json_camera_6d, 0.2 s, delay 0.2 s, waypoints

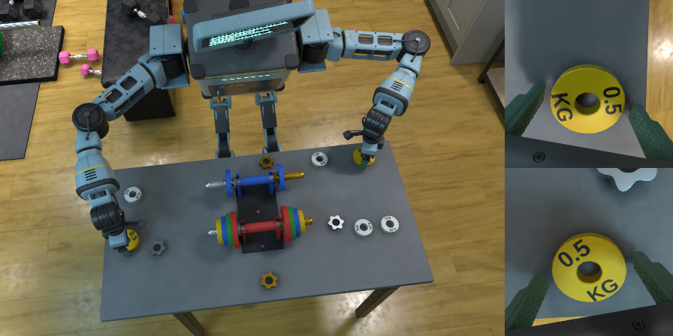R -422 241 1404, 2 48 87, 27 84 -47, 96. L 413 -48 1542, 4 49 87, 25 -85 47, 96. Base. Camera 2151, -2 -49 -87
{"right": {"position": [-0.422, 0.241, 1.404], "rotation": [0.964, -0.242, 0.113, 0.266, 0.841, -0.472], "gripper": 0.096}, "left": {"position": [0.413, -0.048, 1.542], "rotation": [-0.969, -0.197, 0.151, 0.245, -0.850, 0.466], "gripper": 0.096}, "base": [0.000, 0.000, 0.000]}

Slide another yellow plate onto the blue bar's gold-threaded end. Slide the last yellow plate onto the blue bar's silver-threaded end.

{"right": {"position": [-0.422, 0.245, 1.411], "rotation": [0.964, -0.241, 0.113, 0.265, 0.840, -0.473], "gripper": 0.096}, "left": {"position": [0.413, -0.044, 1.549], "rotation": [-0.969, -0.200, 0.145, 0.245, -0.848, 0.470], "gripper": 0.096}, "base": [0.000, 0.000, 0.000]}
